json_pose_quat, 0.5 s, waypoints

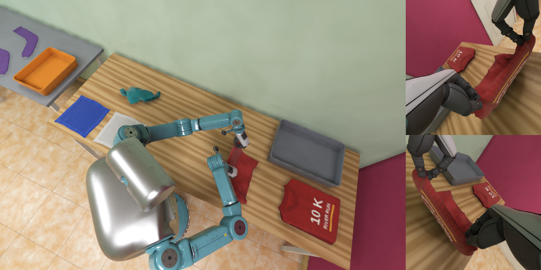R 443 -13 221, -11 8 -99, 82 -56 -13, 0, tips 11 38 125, 22 48 125, 4 52 126. L 587 113 221, -7 12 -99, -46 88 14, 0, tips 17 -36 124, 21 -51 126, 7 -50 125. Base. Camera 133 -195 1296, 24 37 -90, 91 -41 8
{"right": {"position": [0.443, -0.013, 0.221], "rotation": [0.060, -0.882, -0.466, 0.031], "gripper": 0.000, "thumb": [0.011, 0.038, 0.125], "index": [0.022, 0.048, 0.125], "middle": [0.004, 0.052, 0.126]}, "left": {"position": [0.587, 0.113, 0.221], "rotation": [0.019, 0.240, -0.968, -0.067], "gripper": 0.000, "thumb": [0.017, -0.036, 0.124], "index": [0.021, -0.051, 0.126], "middle": [0.007, -0.050, 0.125]}, "base": [0.000, 0.000, 0.000]}

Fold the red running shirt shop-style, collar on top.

{"right": {"position": [0.444, -0.014, 0.221], "rotation": [0.061, -0.882, -0.466, 0.031], "thumb": [0.018, 0.070, 0.110], "index": [0.018, 0.028, 0.115], "middle": [0.005, 0.041, 0.120]}, "left": {"position": [0.588, 0.113, 0.221], "rotation": [0.019, 0.239, -0.968, -0.068], "thumb": [0.018, -0.064, 0.112], "index": [0.019, -0.032, 0.117], "middle": [0.005, -0.041, 0.120]}, "base": [-0.026, 0.030, 0.000]}
